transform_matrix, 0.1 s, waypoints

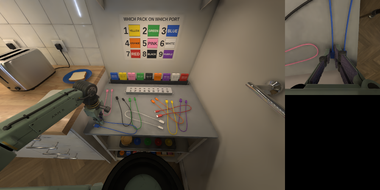R 539 255 18, 0 4 -100, -98 19 1, 12. Base. Head 1 45. Camera 237 1 529, 71 1 -70, 1 -100 0
matrix: -0.188 -0.982 0.000 0.539 -0.981 0.188 0.041 0.255 -0.040 0.008 -0.999 0.018; gripper: 0.012
base: 0.000 0.000 0.000
head: 0.010 0.777

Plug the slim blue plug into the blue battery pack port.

matrix: -0.185 -0.983 0.006 0.541 -0.982 0.185 0.038 0.254 -0.039 0.002 -0.999 0.024; gripper: 0.000
base: 0.000 -0.001 0.000
head: 0.008 0.778
